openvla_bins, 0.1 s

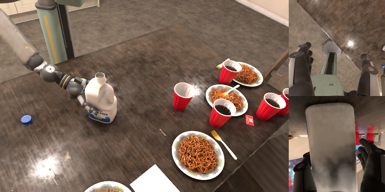R -190 18 932, 86 48 16, 26 -70 67, 114, tips 0 -67 146, 23 65 147, 0 65 147, -23 65 147. L 29 -620 1091, -10 67 74, -13 73 -68, 126, tips 0 76 145, 23 -74 147, 0 -74 147, -23 -74 147. Camera 805, 10 -67 -73

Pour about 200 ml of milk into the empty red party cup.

129 128 128 128 128 128 214 128 116 125 128 134 126 128 134 126 128 134 126 128 128 128 128 128 128 255 128 128 128 128 128 128 128 128 128 128 128 128
